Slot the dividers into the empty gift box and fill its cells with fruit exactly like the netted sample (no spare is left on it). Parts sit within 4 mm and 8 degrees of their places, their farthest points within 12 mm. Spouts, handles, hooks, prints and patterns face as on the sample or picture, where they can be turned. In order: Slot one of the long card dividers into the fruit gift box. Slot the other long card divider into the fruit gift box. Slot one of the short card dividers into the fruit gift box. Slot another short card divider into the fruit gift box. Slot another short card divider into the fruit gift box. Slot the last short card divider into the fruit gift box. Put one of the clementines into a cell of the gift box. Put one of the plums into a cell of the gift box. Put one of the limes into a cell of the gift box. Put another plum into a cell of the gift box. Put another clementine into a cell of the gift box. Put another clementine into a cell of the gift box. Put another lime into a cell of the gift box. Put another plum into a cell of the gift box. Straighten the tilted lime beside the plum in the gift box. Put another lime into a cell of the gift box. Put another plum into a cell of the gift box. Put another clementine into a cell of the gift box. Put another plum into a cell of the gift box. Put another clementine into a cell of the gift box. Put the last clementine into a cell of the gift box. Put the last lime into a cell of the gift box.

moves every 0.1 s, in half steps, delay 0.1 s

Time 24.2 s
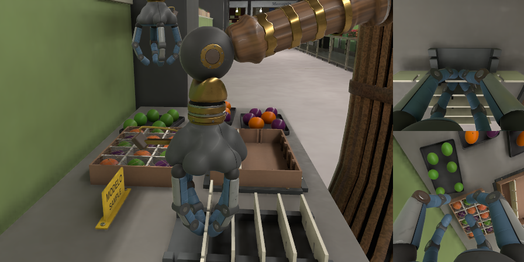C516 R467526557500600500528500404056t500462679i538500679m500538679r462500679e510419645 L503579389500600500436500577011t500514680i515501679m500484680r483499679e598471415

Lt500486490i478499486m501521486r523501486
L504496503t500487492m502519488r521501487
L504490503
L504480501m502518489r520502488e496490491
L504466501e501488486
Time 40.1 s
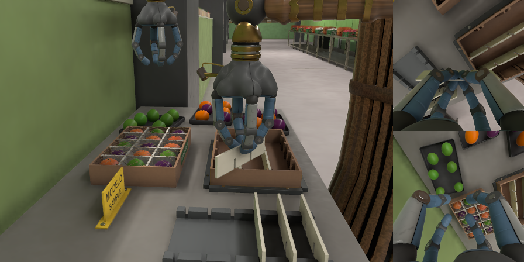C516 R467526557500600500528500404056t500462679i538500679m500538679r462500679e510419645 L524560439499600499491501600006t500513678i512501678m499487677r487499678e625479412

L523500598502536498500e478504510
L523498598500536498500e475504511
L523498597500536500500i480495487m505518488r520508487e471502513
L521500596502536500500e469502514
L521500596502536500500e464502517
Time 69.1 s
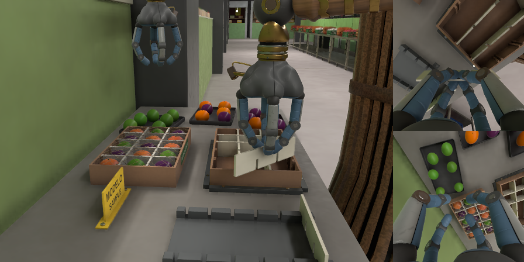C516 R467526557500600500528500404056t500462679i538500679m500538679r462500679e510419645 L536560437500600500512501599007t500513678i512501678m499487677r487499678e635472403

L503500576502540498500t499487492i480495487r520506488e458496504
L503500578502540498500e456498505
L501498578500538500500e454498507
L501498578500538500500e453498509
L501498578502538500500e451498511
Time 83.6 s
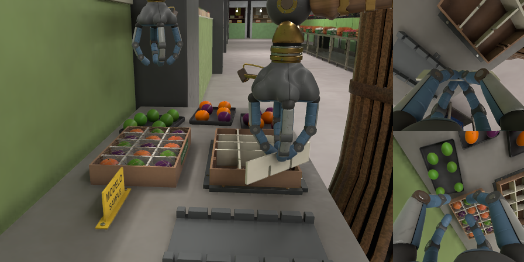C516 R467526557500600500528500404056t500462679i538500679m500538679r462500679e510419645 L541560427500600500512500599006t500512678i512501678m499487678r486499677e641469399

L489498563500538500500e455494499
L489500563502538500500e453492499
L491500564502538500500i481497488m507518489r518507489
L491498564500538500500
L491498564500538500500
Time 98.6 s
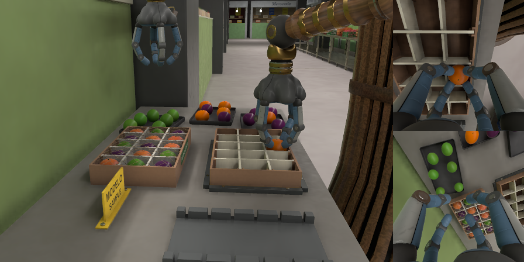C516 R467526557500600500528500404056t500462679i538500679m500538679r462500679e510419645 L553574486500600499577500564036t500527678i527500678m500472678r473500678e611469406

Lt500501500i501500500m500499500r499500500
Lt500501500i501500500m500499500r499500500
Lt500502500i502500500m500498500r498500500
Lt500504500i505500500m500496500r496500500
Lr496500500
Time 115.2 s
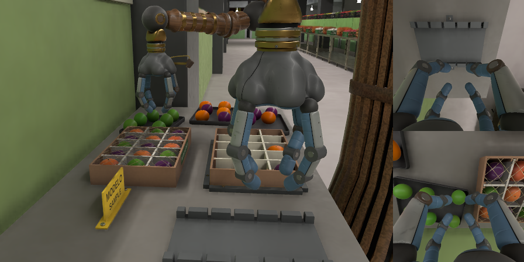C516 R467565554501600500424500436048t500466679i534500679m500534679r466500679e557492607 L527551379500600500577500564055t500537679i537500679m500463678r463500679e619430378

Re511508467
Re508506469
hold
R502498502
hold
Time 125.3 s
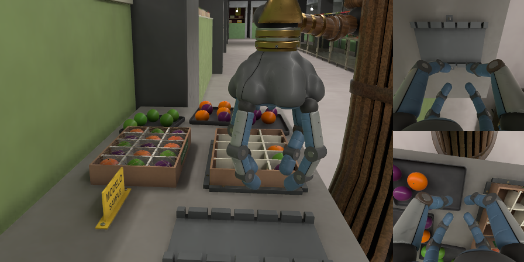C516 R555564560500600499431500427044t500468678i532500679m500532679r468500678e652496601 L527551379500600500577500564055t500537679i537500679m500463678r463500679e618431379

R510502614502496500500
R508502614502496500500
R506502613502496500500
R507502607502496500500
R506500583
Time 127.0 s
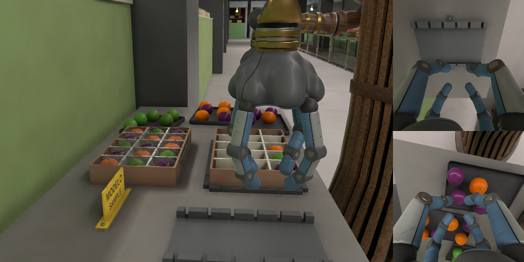C516 R557565603500600500436500423044t500468678i532500679m500532679r468500678e661491606 L527551379500600500577500564055t500537679i537500679m500463678r463500679e618431379

R502524502500490500500
R500540500500484500500
R498550500500478500500
R500548502500478502500
R502536502500482502500t500502500i497500500m500498500r502500500
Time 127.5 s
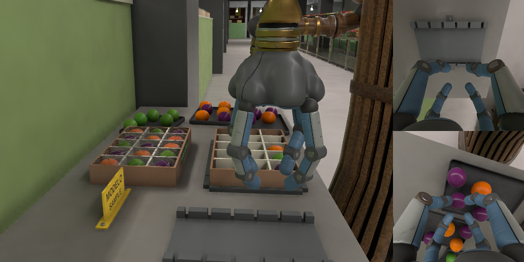C516 R557573603501600500445501416044t500468678i532500679m500532679r468500678e660491609 L527551379500600500577500564055t500537679i537500679m500463678r463500679e618431379

R502522502500490500500t500507500i495500500m500495500r507500500
R502512502500496500500t500504500i495500500r506500500
Rt500504500i494500500m500495500r504500500
Rt500499500i495500500m500495500r499500500
Rt500501500i497500499m500497499r503500499
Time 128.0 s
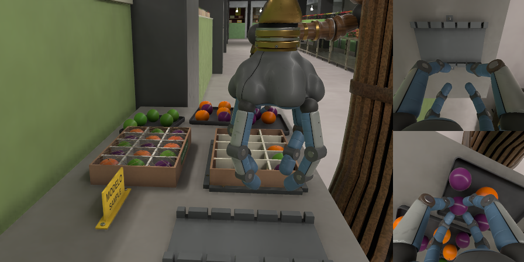C516 R557578603500600501453501412035t500473679i527500680m500527679r473500679e659491610 L527551379500600500577500564055t500537679i537500679m500463678r463500679e618431379

Rt500505498i493500496m500493497r508500497
Rt500507497i492501495m500493495r510500495
Rt500505497i493501496m500493496r508500496
hold
R500498500t500504498
R500492500r507499497
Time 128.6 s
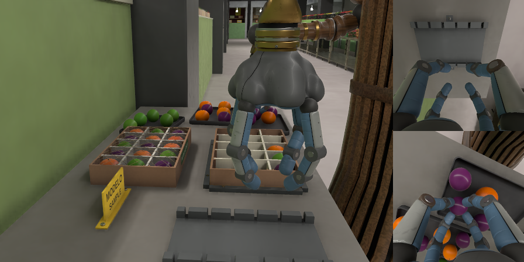C516 R557579603500600501453501412033t500474678i526500678m500526678r474500678e659491610 L527551379500600500577500564055t500537679i537500679m500463678r463500679e618431379

R502482502
R501468504e504498493
R502458502
R502470502t500505498i492500497m500492497r508499497
Rt500506498i491500496m499491496r509499496
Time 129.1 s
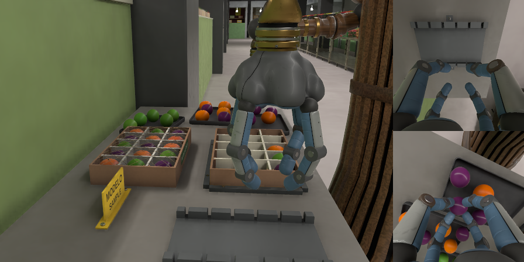C516 R557572603500600501453500412033t500474678i526500678m500526678r474500678e660491610 L527551379500600500577500564055t500537679i537500679m500463678r463500679e618431379

Rt500507497i490500495m499490495r511499495
hold
R502498502
R502482502m500491496
R501466496
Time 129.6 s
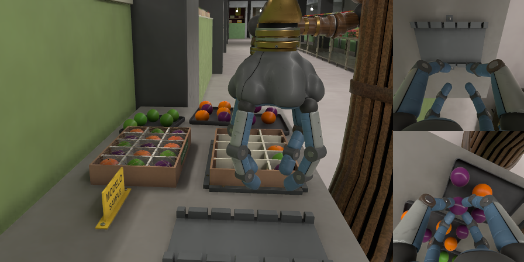C516 R557571603500600501453501412032t500474678i525499678m500525678r474500678e660491610 L527551379500600500577500564055t500537679i537500679m500463678r463500679e618431379

R500458467498504500500
R501458435498508500500
R500474410500512500500
R500490396500514500500
R499500392500514500500
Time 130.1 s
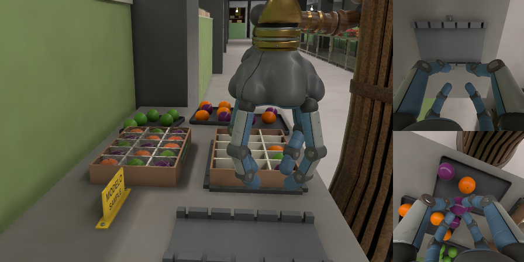C516 R557562590500600500448500415032t500474678i525499678m500525678r474500678e660491608 L527551379500600500577500564055t500537679i537500679m500463678r463500679e618431379

R499500392498514500500
R499500392498516500500
R499498392498516500500
R499498392498514500500
R501500392498514500500
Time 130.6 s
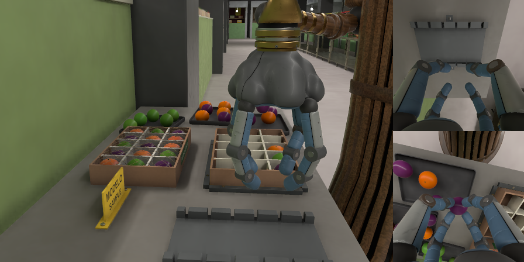C516 R557562560500600501436501423032t500474678i525499678m500525678r474500678e651496603 L527551379500600500577500564055t500537679i537500679m500463678r463500679e618431379

R501500392498514500500e449520469
R499498392498514500500
R499498396498514500500
R501502402496512501500
R501514433496508499500
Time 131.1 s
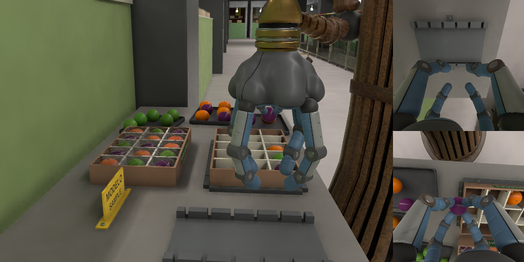C516 R556562530500600502426501433032t500474678i525499678m500525678r474500678e636501596 L527551378500600500577500564055t500537679i537500679m500463678r463500679e618431379

R500522467496504499500
R500516492
R502504500
Rt499506497i493500497m500493497r509499496
Rt499505498i495500498m500495498r507499497
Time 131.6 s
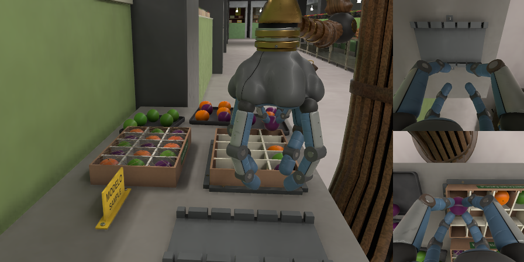C516 R556565520500600500423500436032t500474678i525499678m500525678r474500678e629502594 L527551379500600500577500564055t500537679i537500679m500463678r463500679e619430378

R502502502
R502514502
R502526502
R502532502
R503530505i494500497r508499496
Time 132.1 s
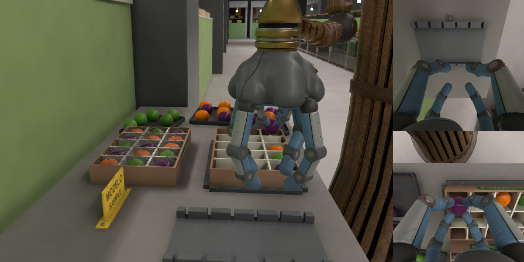C516 R557568520500600500423500436032t500474678i526499679m500526678r474500678e630502594 L527551379500600500577500564055t500537679i537500679m500463678r463500679e619431379

R502522502t499506497i493500497m499493497r509499496
R502512502t500505497i494500497m499494497r508499496
Rt500502499i498500499m500498499r502500499
R502500502t500499500i501500500m500501500r499500500
Rt500498500i501500500m500501500r499500500
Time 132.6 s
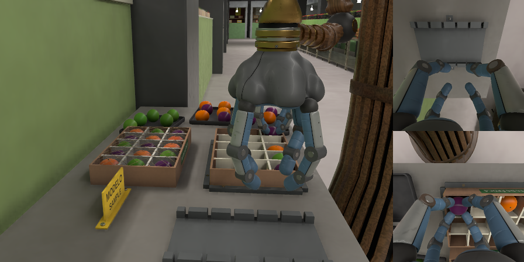C516 R557574520500600500423500436033t500474678i526499679m500526678r474500678e630502595 L527551379500600500577500564055t500537679i537500679m500463678r463500679e619431379

Rt500498500i502500500m500502500r498500500
Rt500497500i504500500m500503500r497500500
Rm500503500
hold
Ri501501500r499500500
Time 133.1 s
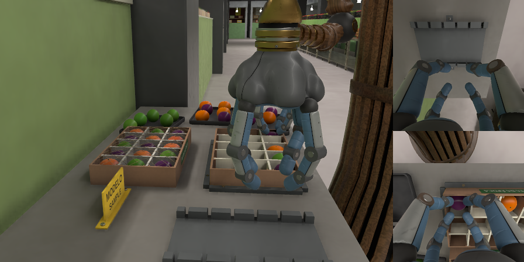C516 R557574520500600500423500436039t500471678i529499679m500529678r471500678e630502595 L527551379500600500577500564055t500537679i537500679m500463678r463500679e619431379

Rm500501500
hold
hold
Rt500499501r499500501
hold
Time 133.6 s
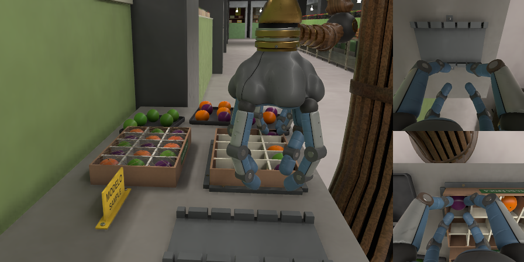C516 R557574520500600500423500436041t500470678i530500679m500530678r470500678e630502595 L527551379500600500577500564055t500537679i537500679m500463678r463500679e619431379

R502494502
R502480502
R502462511
R506448532
R513450560t500499500i502500501m500502501r499500500
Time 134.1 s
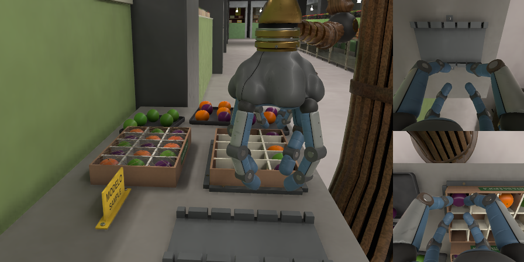C516 R557568521500600500423500436042t500469679i530500679m500530678r469500679e631502595 L527551379500600500577500564055t500537679i537500679m500463678r463500679e619431379

R517472587i502500501
R518494606t500498499i502500500
R518504612t500499500m500501500r499500500
R518504612t500498500i502500500m500502500r498500500
R518504612
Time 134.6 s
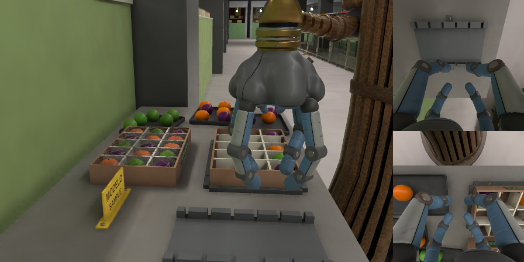C516 R561563546500600499423500436045t500467679i532500679m500532679r468500679e648497600 L527551379500600500577500564055t500537679i537500679m500463678r463500679e619431379

R521504610i502500500m500502500r498500500
R521504610t500499500
R519504610t500499500m500501500r498500500
R519504608i501500500m500501500
R517504597
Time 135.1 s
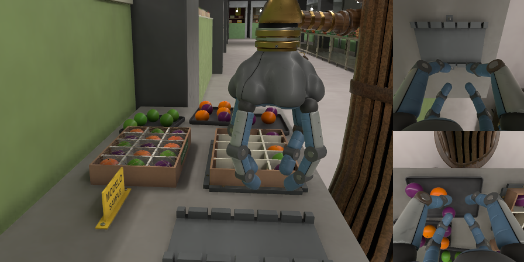C516 R565564575500600499423500436049t500466679i534500679m500534679r465500679e664489606 L527551379500600500577500564055t500537679i537500679m500463678r463500679e618431379

R512502572
R507500544
R504500521
hold
hold
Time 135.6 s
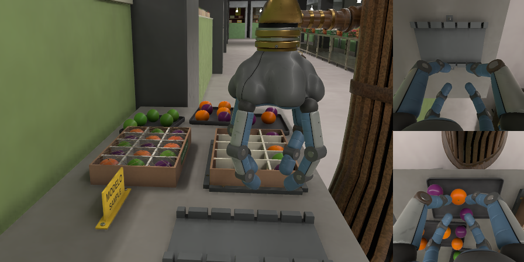C516 R567565589500600499423500436050t500465679i535500679m500535679r465500679e669486609 L527551379500600500577500564055t500537679i537500679m500463678r463500679e618431379

R502512502502498500500
R500526502500494500500
R500542500500490500500
R500552502500486500500
R500546502500486500500
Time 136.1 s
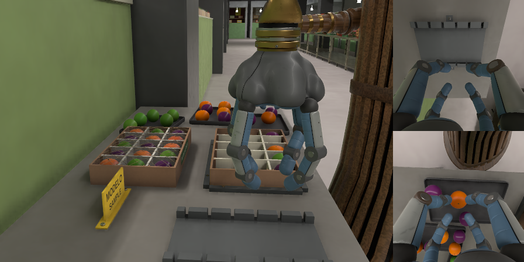C516 R567572589500600500427501431050t500465679i535500679m500535679r465500679e668486610 L527551379500600500577500564055t500537679i537500679m500463678r463500679e618431379

R502536502500488502500t500503500i497500500m500497500r504500500
R502522502t500505500i495500500m500494500r506500500
R502510502t500505500i495500500
R502504500t500505500i494500500m500494500r506500500
Rt500501499i498500499m500498499r502500499
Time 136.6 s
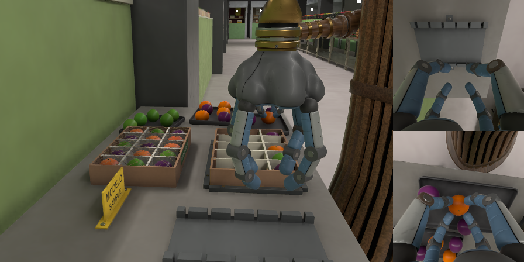C516 R567579589500600500432500427040t500470679i531500679m500530679r470500679e667487612 L527551379500600500577500564055t500537679i537500679m500463678r463500679e618431379

Rt500503498i495500497m500494497r506500497
Rt500506497i491500495m500490495r510500495
Ri492500496m500493496r508500496
Rm500492496r508500496
Rt500506497i491500496m500491496r509500496
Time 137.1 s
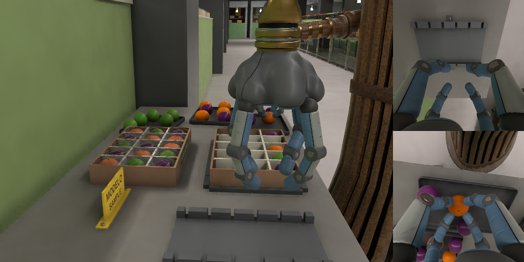C516 R567579589500600500432500427037t500471678i529500678m500528678r472500678e667487612 L527551379500600500577500564055t500537679i537500679m500463678r463500679e618431379

R502496502t500507497i489500496m500490496r510500496
R502490502
R502484502
R502470502t500505497i492499496m500492496r508500496
R502458502t500504498i494499497m500494497r506500497
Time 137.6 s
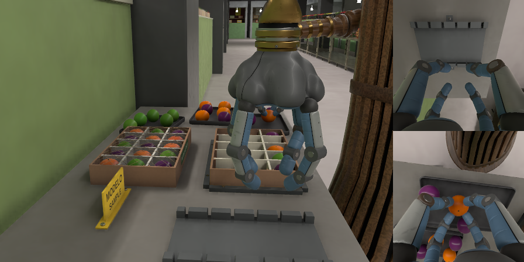C516 R567576589500600500432500427036t500472678i528500678m500528678r472500678e667487612 L527551379500600500577500564055t500537679i537500679m500463678r463500679e618431379

R502470502t500505498i492499497m500493497r507500497
Rt500506497i491500496m500492496r508500496
Rt500507497i490500495m500491496r509499496
hold
R500496502
R500484502
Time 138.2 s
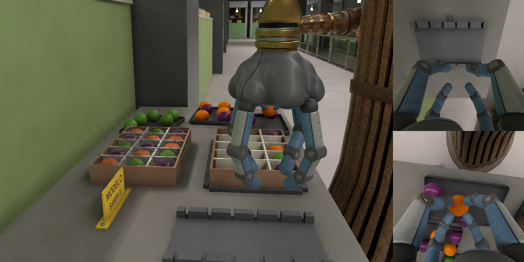C516 R567571589500600500432500427037t500471678i528500678m500527678r473500678e668486612 L527551379500600500577500564055t500537679i537500679m500463678r463500679e618431379

R500470498
R498458477
R494454450500502498500
R489470424500504498500
R486490407500504500500
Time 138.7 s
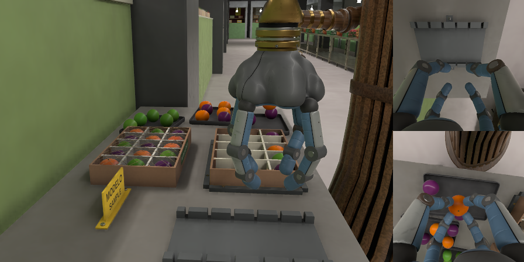C516 R566563583500600500432500427037t500471678i528500678m500527678r473500678e666487611 L527551379500600500577500564055t500537679i537500679m500463678r463500679e618431379

R485500401498504500500
R486500399498504500500
R486500399498504500500
R487498402498504500500
R487498402498504500500
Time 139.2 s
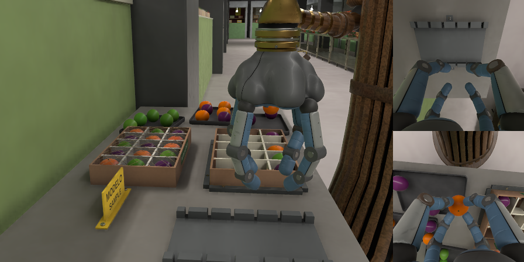C516 R562562556500600501429501430037t500471678i528500678m500527678r473500678e654494606 L527551379500600500577500564055t500537679i537500679m500463678r463500679e618431379

R487498402498504500500
R485498401498504502500
R485500401498504500500
R485500401498504500500
R485498401496504499500
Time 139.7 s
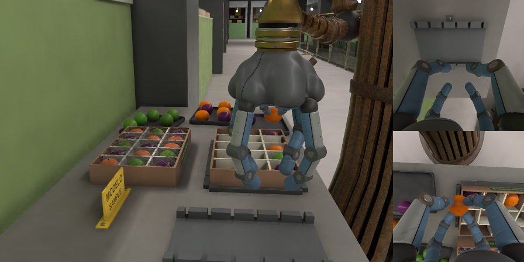C516 R559562528500600501426501433037t500471678i528500678m500527678r473500678e635501598 L527551379500600500577500564055t500537679i537500679m500463678r463500679e618431379

R487498404496504499500
R487502414496504499500
R493512442
R497520473496502499500
R502514492
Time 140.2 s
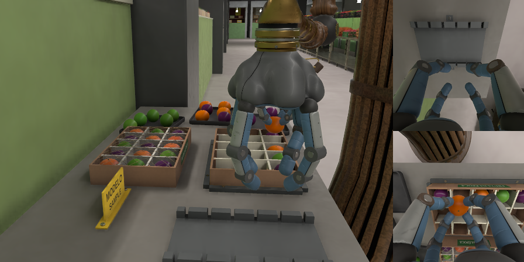C516 R555563504500600501423501436037t500471678i528500678m500527678r473500678e612504591 L527551378501600500577500564055t500537679i537500679m500463678r463500679e619430378

hold
hold
hold
R500500502
hold
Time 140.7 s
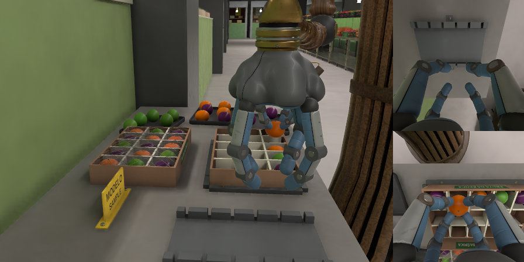C516 R555565503500600500423500436037t500471678i528500678m500527678r473500678e611504591 L527551379500600500577500564055t500537679i537500679m500463678r463500679e619430378

R499506504
R499520504
R502530502
R502534502
R502526502
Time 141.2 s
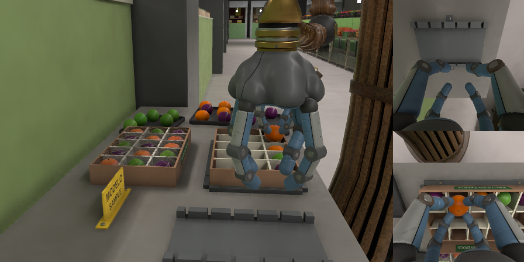C516 R555569503500600500423500436037t500471678i528500678m500527678r473500678e611504591 L527551379500600500577500564055t500537679i537500679m500463678r463500679e619430378

R501516504
R502508502t500504498i495500498m500496498r505499498
Rt500501500i499500500m500499500r501500500
Rt500499500i501500500m500501500r499500500
Rt500498500i502500500m500502500r498500500
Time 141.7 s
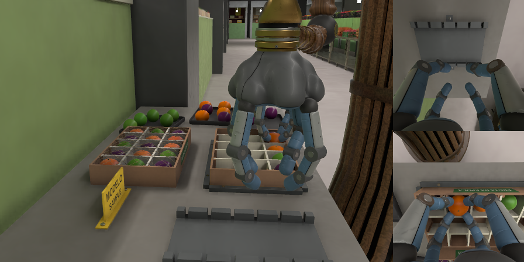C516 R555574503500600500423500436038t500471678i529500678m500528678r472500678e612504591 L527551379500600500577500564055t500537679i537500679m500463678r463500679e619430378

Rt500498499i502500499m500502499r498500499
Rt500497500i503500500m500504500r496500500
hold
Rt500498501i502500501m500503501r497500501
hold
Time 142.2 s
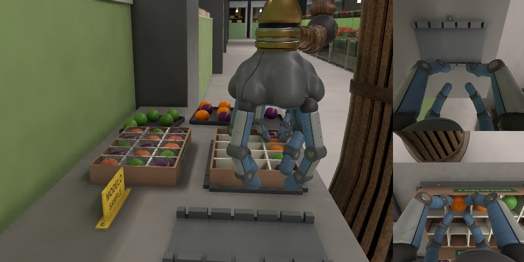C516 R555574503500600500423500436044t500468678i532500678m500532678r468500678e612504591 L527551379500600500577500564055t500537679i537500679m500463678r463500679e619431378

hold
R502482502
R500462508
R492448529
R483446554
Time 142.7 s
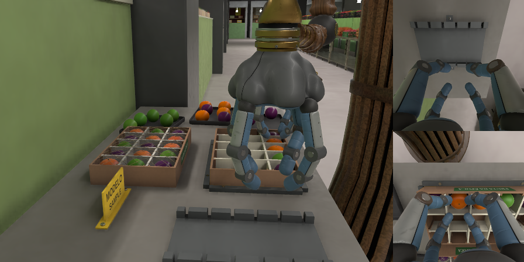C516 R555570503500600500423500436047t500467679i533500679m500533679r467500679e612504591 L527551379500600500577500564055t500537679i537500679m500463678r463500679e619431378

R476466581
R470490600
R468502610502500500500
R466502609t500499500i501500500m500501500r499500500e544494505
R466502609
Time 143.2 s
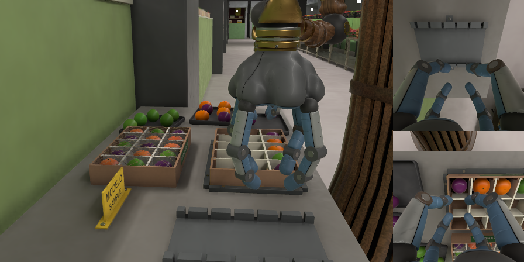C516 R547563525500600499423500436047t500467679i533500679m500533679r467500679e625503595 L527551379500600500577500564055t500537679i537500679m500463678r463500679e619431378

R466502609
R466502609
R466502609
R466502609
R466502609
